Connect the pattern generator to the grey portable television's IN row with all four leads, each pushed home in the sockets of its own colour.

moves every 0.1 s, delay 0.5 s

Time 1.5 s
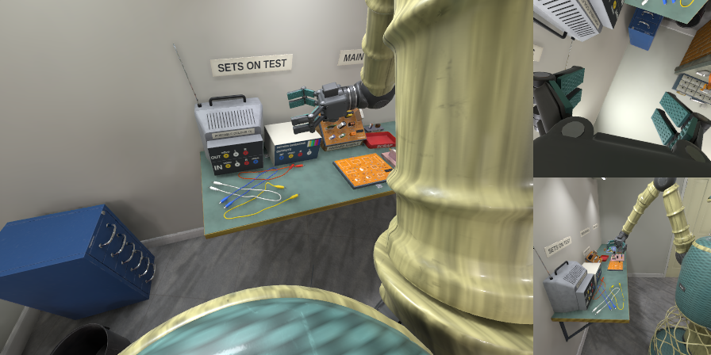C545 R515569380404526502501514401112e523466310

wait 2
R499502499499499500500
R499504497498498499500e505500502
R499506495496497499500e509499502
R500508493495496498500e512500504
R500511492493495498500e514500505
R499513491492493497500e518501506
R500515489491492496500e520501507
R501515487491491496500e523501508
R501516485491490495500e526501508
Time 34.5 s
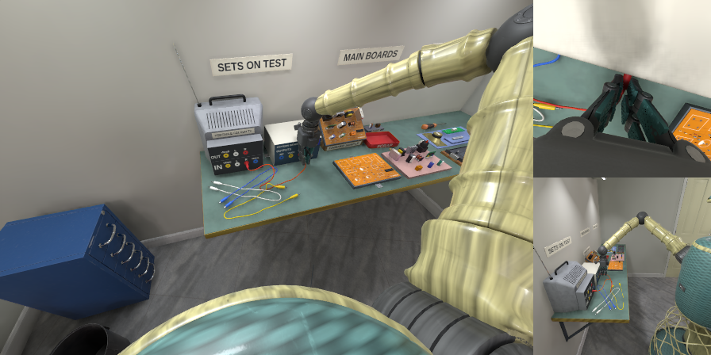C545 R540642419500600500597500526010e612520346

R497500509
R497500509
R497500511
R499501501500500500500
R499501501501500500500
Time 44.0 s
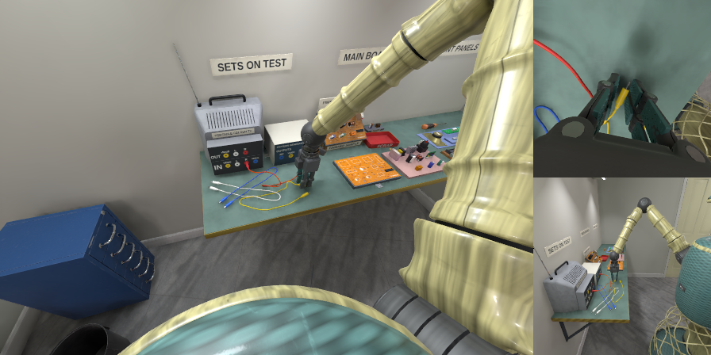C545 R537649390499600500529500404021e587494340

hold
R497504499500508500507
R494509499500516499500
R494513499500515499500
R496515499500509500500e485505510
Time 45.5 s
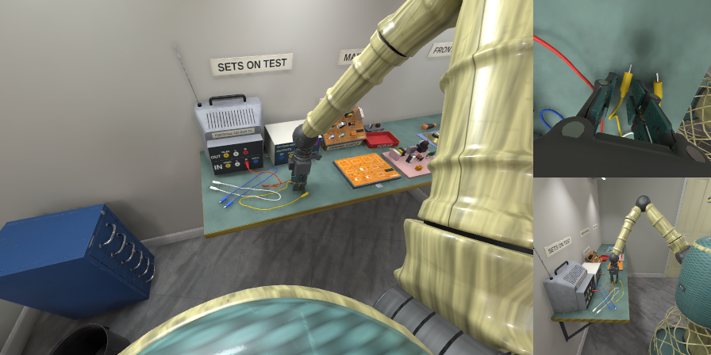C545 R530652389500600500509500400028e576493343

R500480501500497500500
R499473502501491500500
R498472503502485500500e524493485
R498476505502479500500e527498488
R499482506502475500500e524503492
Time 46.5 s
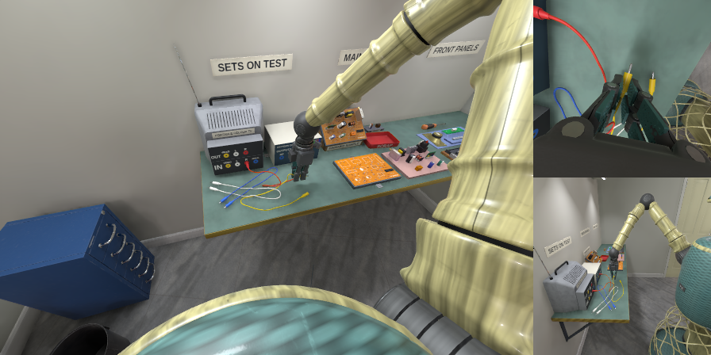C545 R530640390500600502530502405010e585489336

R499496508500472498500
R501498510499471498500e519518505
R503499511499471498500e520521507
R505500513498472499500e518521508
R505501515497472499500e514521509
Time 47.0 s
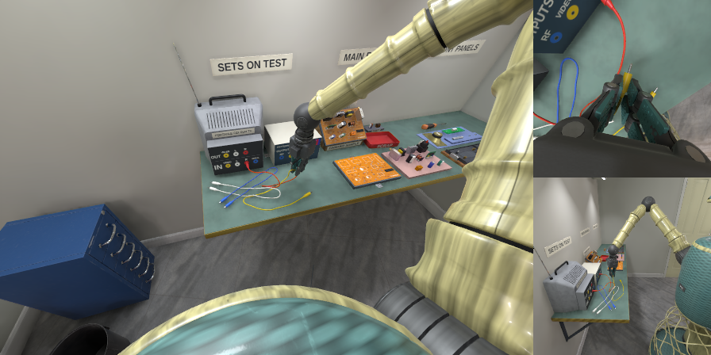C545 R529634394499600507575505434010e596493334

R504504516497473498500e511522511
R503507518498475499500
R502513519498480499500
R500518519499485499500
R498518516500491500500
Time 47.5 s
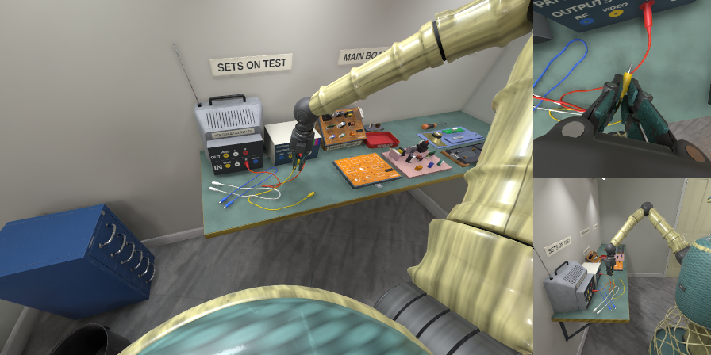C545 R530633399499600505598502481010e606503337

R497515511500496500500
R499508505
hold
hold
hold
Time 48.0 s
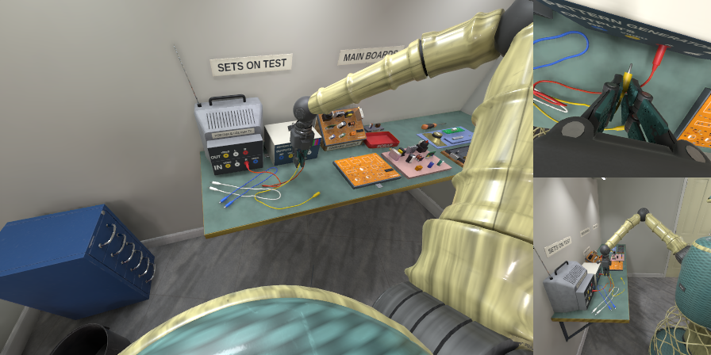C545 R532638409500600500597500523010e608514345

R499499500
R497499501e502503501
R495499502e500503502
R495499502500499501500e498501502
R496499503e498501501
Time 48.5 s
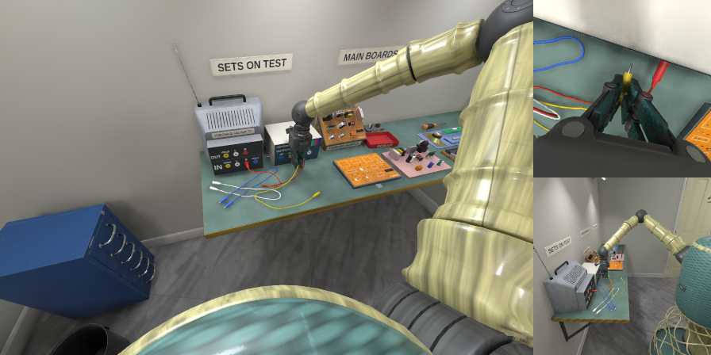C545 R531642412500600500596500526010e606516348

R497499504e498502502
R498500505
R498500506
R498500506
R498499505
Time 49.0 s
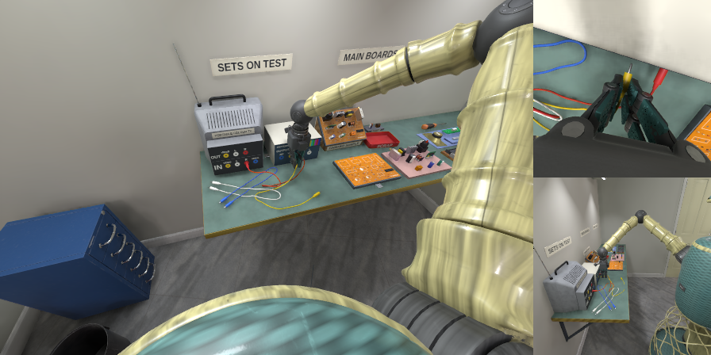C545 R530642413500600500596500527010e605517348

R498499506501500500500
R497499509
R497499511
R500501501500500500500
R500501501502500501500
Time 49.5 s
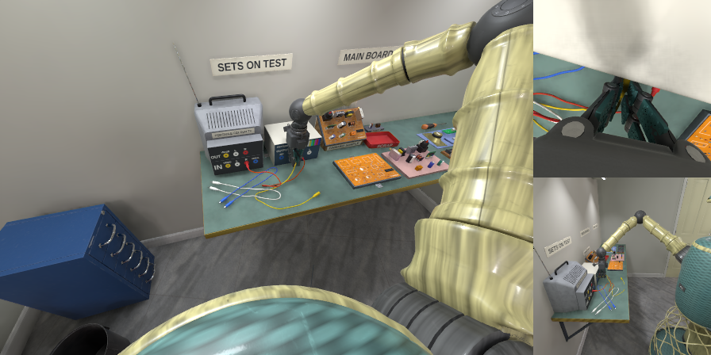C545 R529642416500600499596501527010e604518350

hold
hold
hold
R500498501
R500498501502500500500
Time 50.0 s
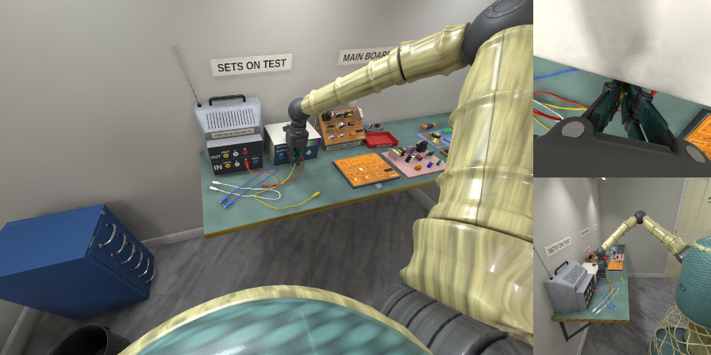C545 R529642416500600497596501527010e603518351

hold
R500498499
hold
hold
R499500500
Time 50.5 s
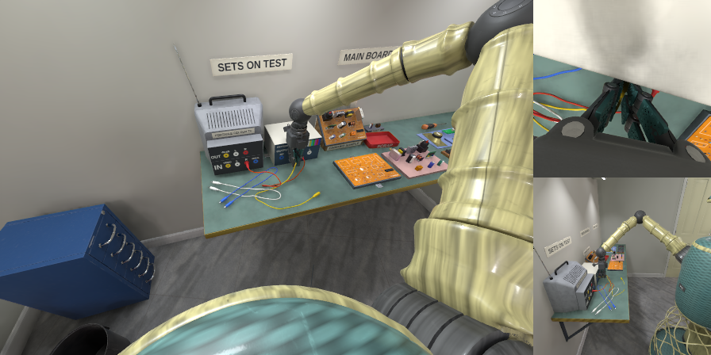C545 R529642416500600498596501527010e603518350

hold
hold
R499499500
R499499501501501500500
R499500502
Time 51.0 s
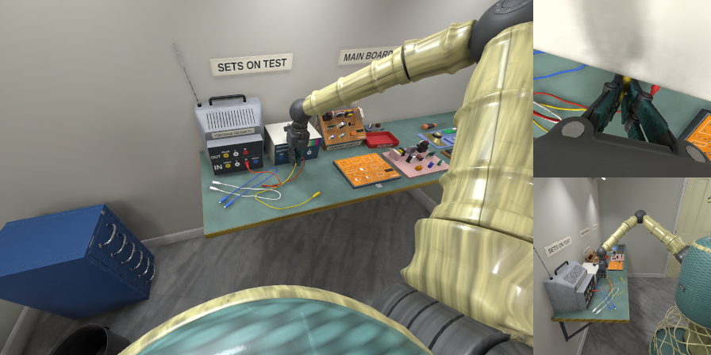C545 R529642416500600500596500527010e604517349

R500499500500500500500
hold
R500500500
hold
hold
hold
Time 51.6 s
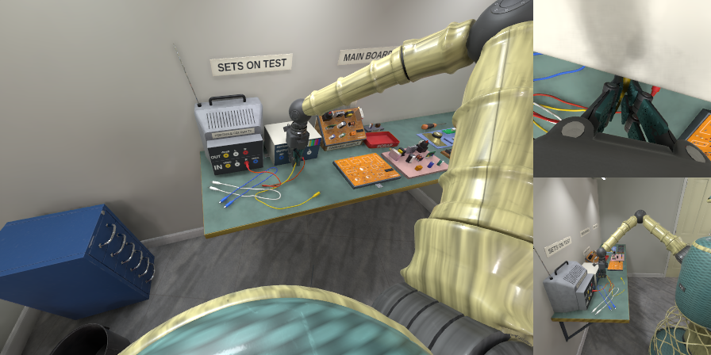C545 R529642416500600500596500526010e603517350

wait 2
R499500501
R499500502
hold
R499500502501500500500
hold
R500500502
R499500502
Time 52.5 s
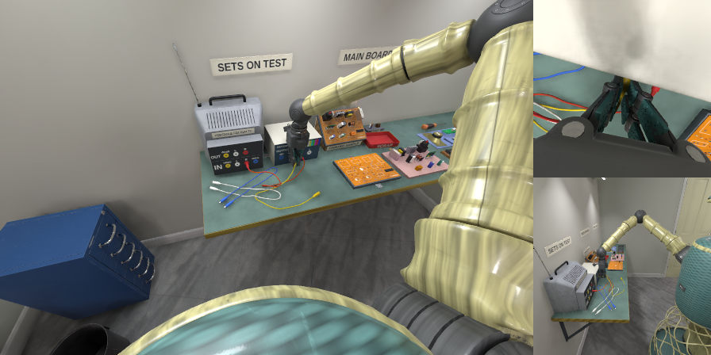C545 R529642416500600500596500526010e603517350

R498500502
R499499502
R499498502
R500499502
R500499502
hold
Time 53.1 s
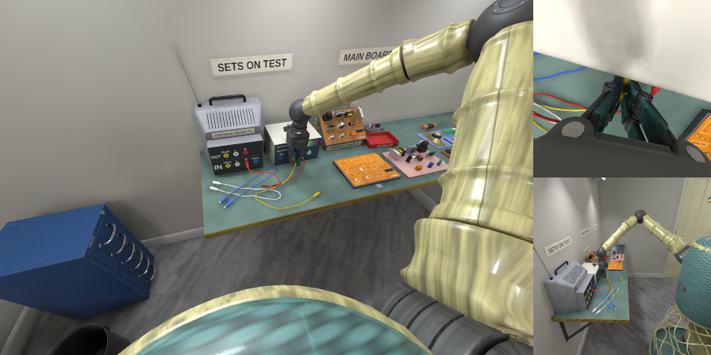C545 R529642416500600500596500526010e603517350

R501499503
R500500502
R499501502
hold
R498501502
R497501502
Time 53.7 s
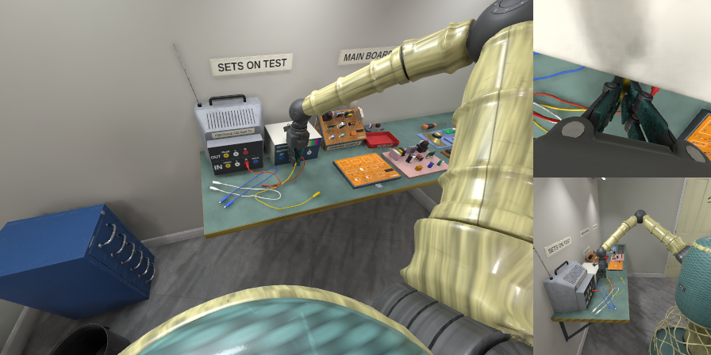C545 R529642416500600500596500527010e603517350

R497501501
R497500501
R497498501
R498497502
R499497502
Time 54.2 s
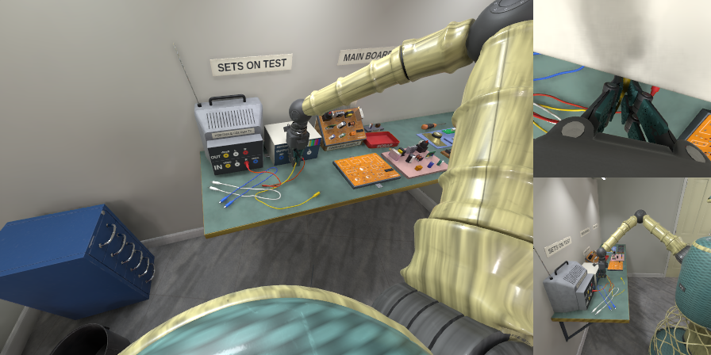C545 R529642416500600500596500526010e603516350

R499496502
R500495502
R501496503
hold
R501499502
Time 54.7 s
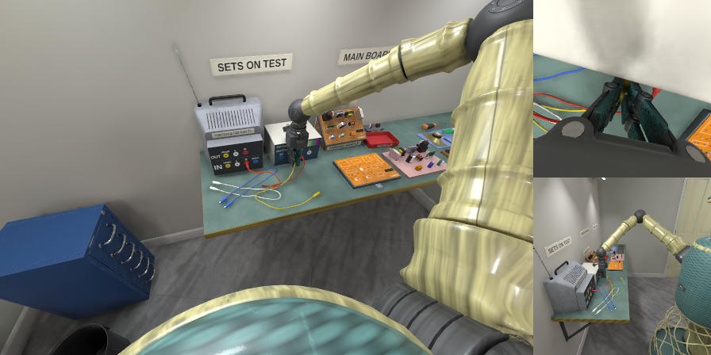C545 R528642416500600499596500526010e602516350

R500501500
R499500500
R499500501
R499500502
R499500502
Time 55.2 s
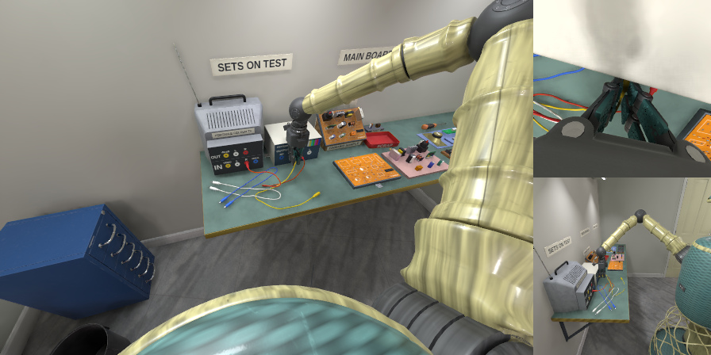C545 R529641416500600500596500527010e603516349

R499500502
R499500503
R498500503
hold
R498500503500500500500
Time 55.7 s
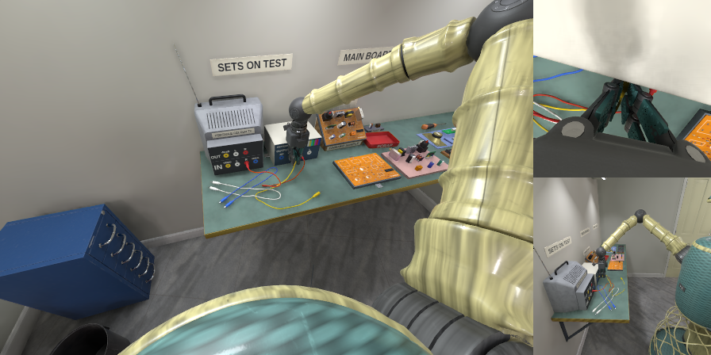C545 R529641417500600500596500527010e603516350

R499499503
R499500502
R498500502
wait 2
R498499502
hold
R499499502
hold
R500499502
R500500502
hold
R499501502
hold
R499502502
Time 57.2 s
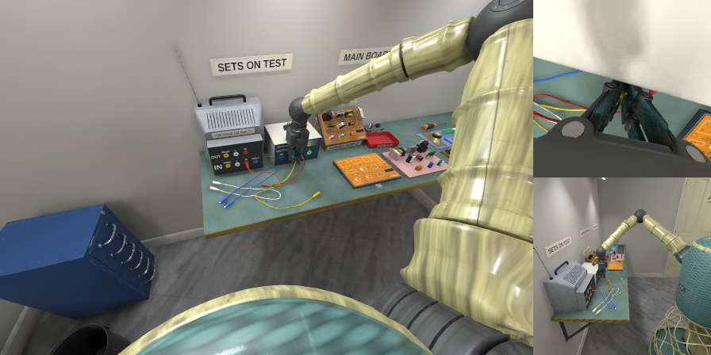C545 R529641417500600500596500526010e602516350

R498502502
hold
R497502501
R497501501
hold
R497500501
R497499501
hold
R498498501
R498497501
R498497502
R499496502
R500496502
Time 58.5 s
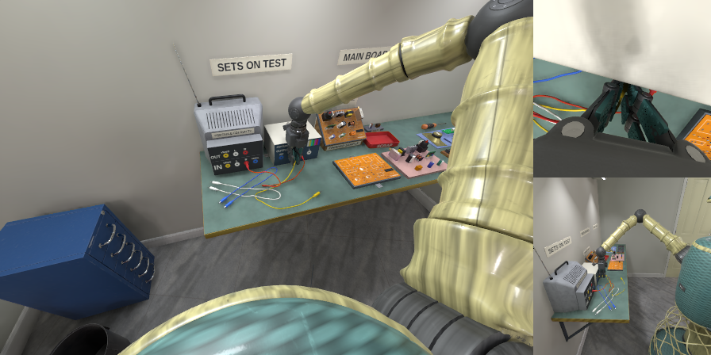C545 R529641417500600500597500526010e601515350

R501497502500499501500
R501496503
R502497503
hold
R500500500500500500500
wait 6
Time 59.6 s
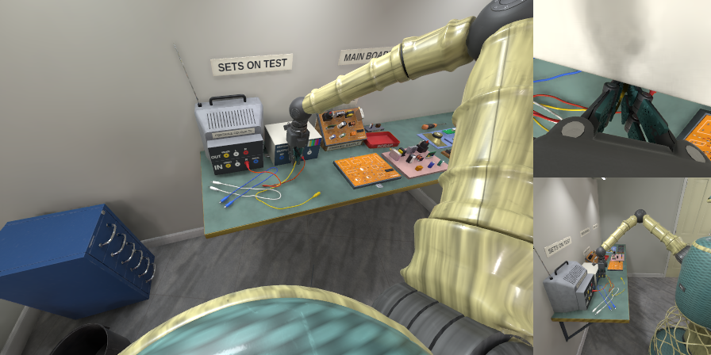C545 R529641417500600500597500526010e602516350

R500500500
R499499502500499499500
R499499504
R497499507
R497499509
R496499511
R499501501500500500500
hold
R499500501
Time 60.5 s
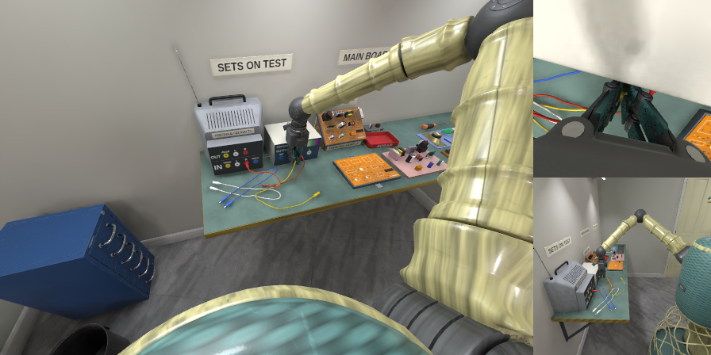C545 R529641417500600500596500526010e602515350

hold
hold
R499500502
R499500501
hold
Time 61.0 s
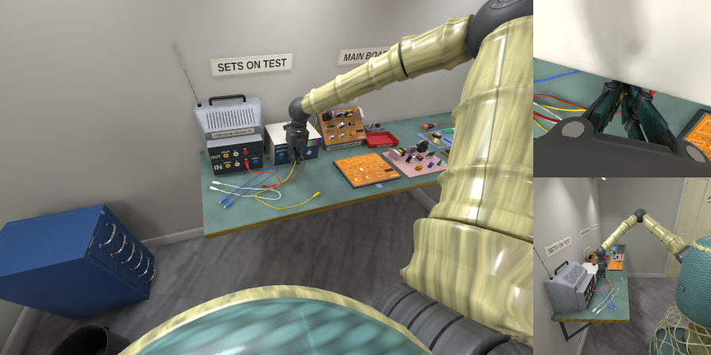C545 R529641417500600500597500526010e601515350

R499500499
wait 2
R499499499500499500500
hold
R499500500
R498499502
R498499504
R497499507
R496499509
R495499511
R499501501500500500500
hold
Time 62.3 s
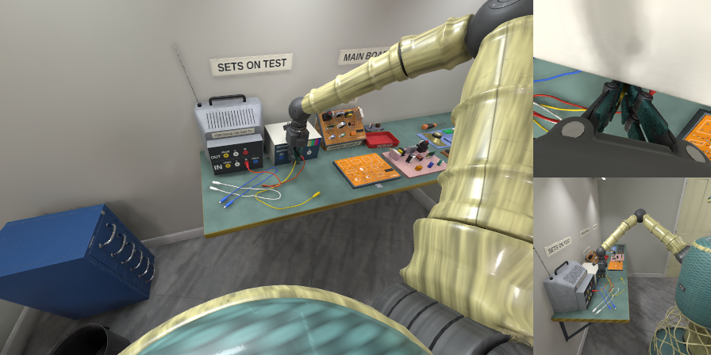C545 R529641417500600500596500526010e601515350

R499500501
hold
hold
R499500501
R499500501500499501500
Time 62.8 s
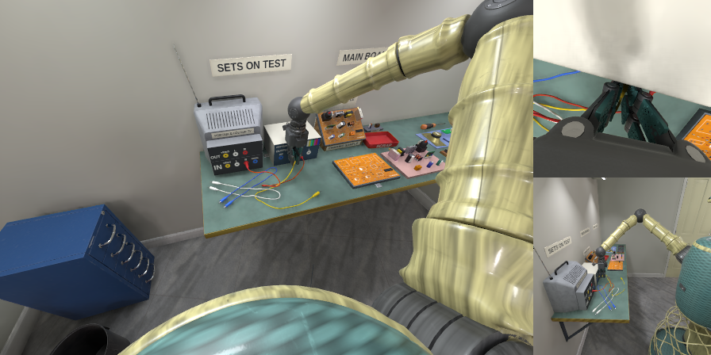C545 R528641417500600499596500526010e600515350

R499500500
R499499499
hold
hold
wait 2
R499499499501499500500
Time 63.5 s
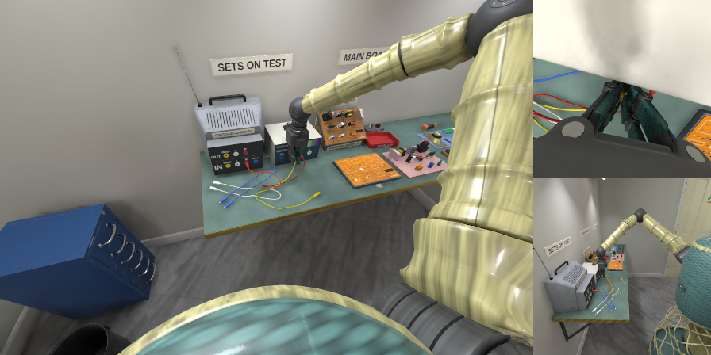C545 R529641417500600500596500526010e601514350

R499499501
R498499504
R496499506
R496499508
R496499510
R499501501500500500500
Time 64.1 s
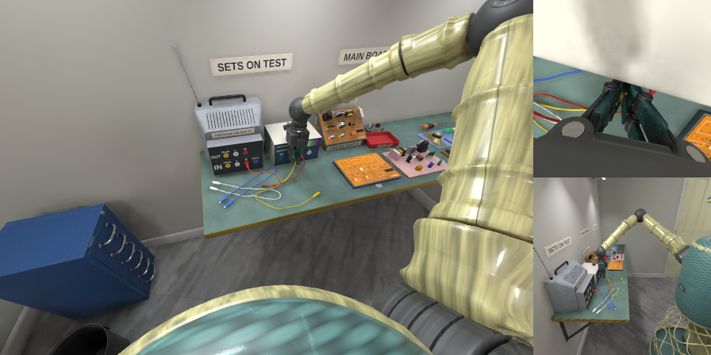C545 R529641417500600500596500527010e601514349

R499500501
hold
hold
hold
R499500501
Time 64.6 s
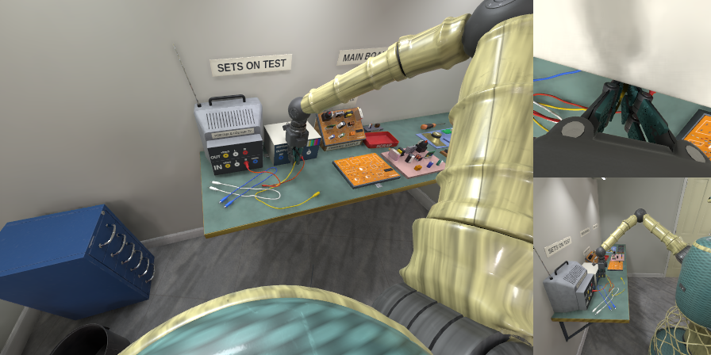C545 R528641418500600500596500527010e600515351

hold
R499499500501500500500
R499499499
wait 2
R500500499502500501500
R500501498505500502500
R500502498507500503500
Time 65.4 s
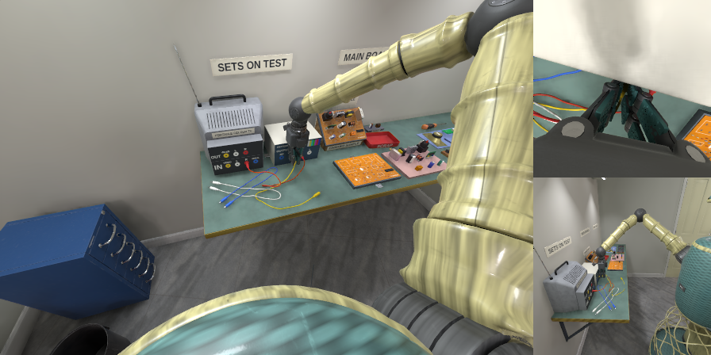C545 R529641417500600500596500527010e600514349

R500503498508500503500
R500503499508500503500
R500503499508500502500e502494495
R500502499506500501500
R500501499503500501500
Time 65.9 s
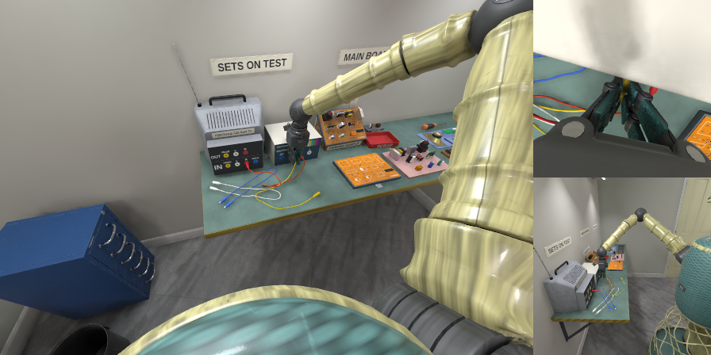C545 R529642417499600504596500527010e601513348

hold
hold
hold
hold
hold
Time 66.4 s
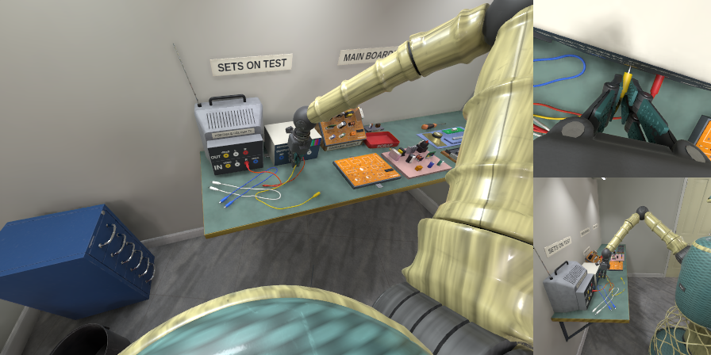C545 R529644416495598519596500527010e602509345

R499499501
R499499502
R498499505
R498499506
R497500507
R497500507
R497500508
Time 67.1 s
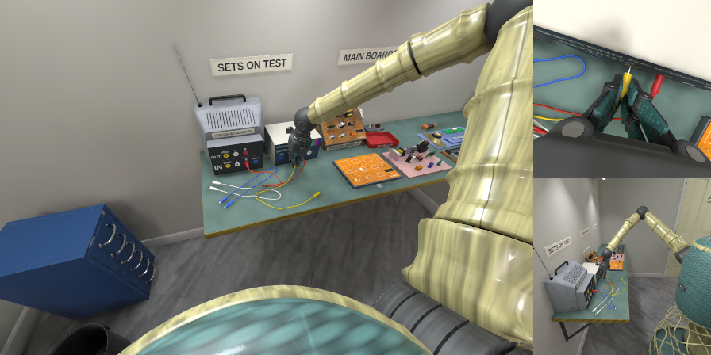C545 R529644416494598519596501527010e602509345

R497500510501499500500
R496500511
R496500512
R496499511
R499500501500500500500
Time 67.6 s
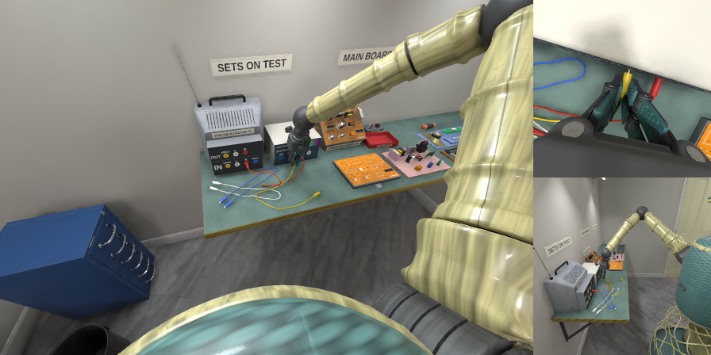C545 R528644418494598519596501526010e601510347

hold
hold
hold
hold
R499500501
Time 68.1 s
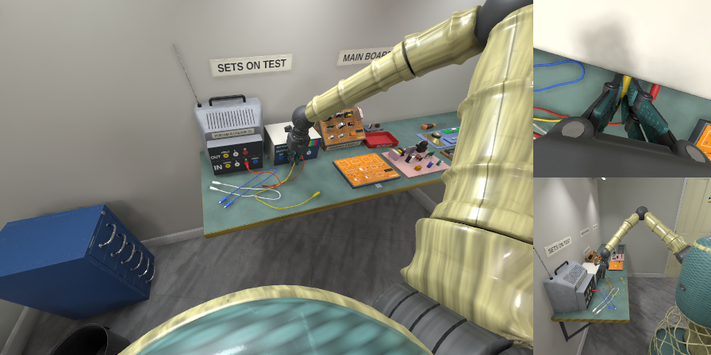C545 R528643419495598519596500527010e600510348

R499500501501499500500
R500500500
R500499499
hold
hold
R499499499500500500511
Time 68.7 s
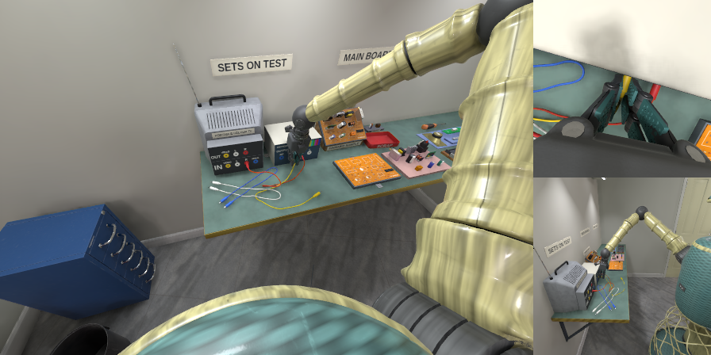C545 R528643419495598519596500526010e600509347

hold
hold
hold
R499497498
R499490494501499500500
R496481488501496500523
